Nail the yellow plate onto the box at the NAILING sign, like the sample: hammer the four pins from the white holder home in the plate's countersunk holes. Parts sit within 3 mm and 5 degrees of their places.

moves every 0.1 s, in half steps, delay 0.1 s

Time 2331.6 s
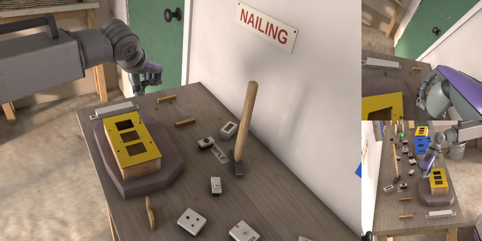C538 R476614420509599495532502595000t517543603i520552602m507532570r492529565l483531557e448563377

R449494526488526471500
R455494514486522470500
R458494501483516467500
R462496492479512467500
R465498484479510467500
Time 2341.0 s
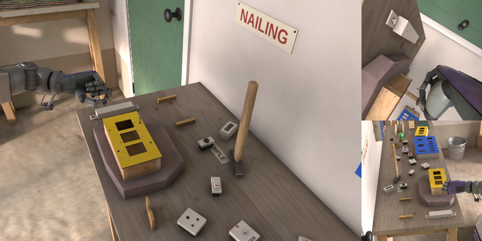C538 R451621418575519436565502576000t518542603i521552602m506533577r492528564l483531556e389600405

Rm500502505
Rm500502505
Rm500502505
hold
hold
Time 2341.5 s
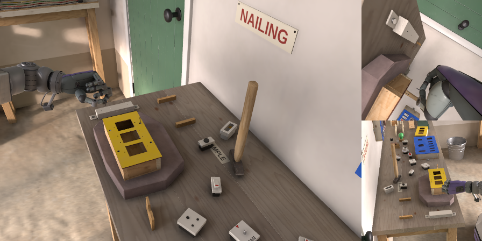C538 R451621418575519436565502576000t517543603i520552603m506536584r492528564l483531556e389600405

Rm500498500
Rm500503505
Rm500503505
Rm500503505
Ri500498498m500503505
Rm500503505
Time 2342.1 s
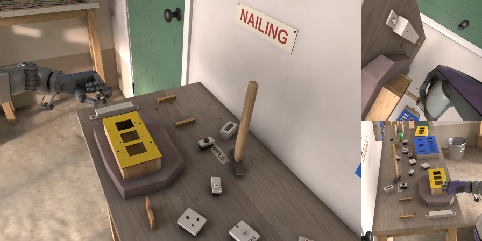C538 R451621418575519436565502576000t517543603i520552603m506539590r492528564l483531556e389600405

hold
Rm499503504
hold
hold
Rm501497500
Rm500504504
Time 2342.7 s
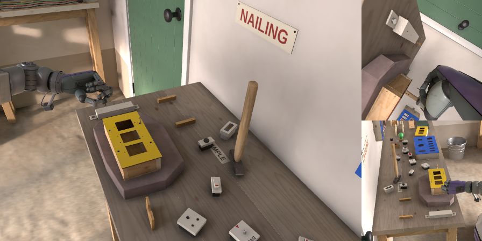C538 R451621418575519436565502576000t518543602i520553602m505541594r492528564l483531556e389600405

Rm500504504
Rm500504504
Rm500504504
Ri500498499m500504504
Rm499504504
Rm499504504
